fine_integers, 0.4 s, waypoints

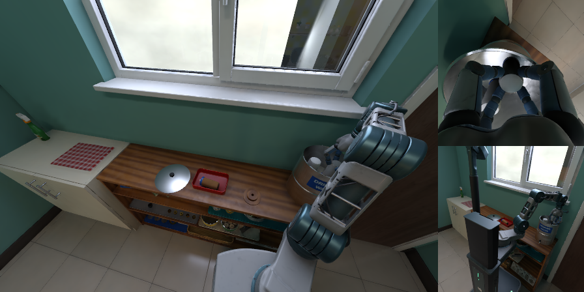R 523 -319 253, 0 0 -100, -96 29 -1, 42, tips 0 -30 156, 31 0 157, 0 31 157, -30 0 156. Base. Camera 23 173 767, 73 8 -67, 11 -99 0
52318,-31868,25327,-18645,25264,-81,4241,0,-3044,15631,3072,0,15667,0,3097,15658,-3023,0,15642,0,0,0

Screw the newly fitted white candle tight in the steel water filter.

52311,-31862,25323,-18234,25532,19,4763,0,-3220,15635,3398,0,15676,0,3413,15670,-3349,0,15655,16,0,2
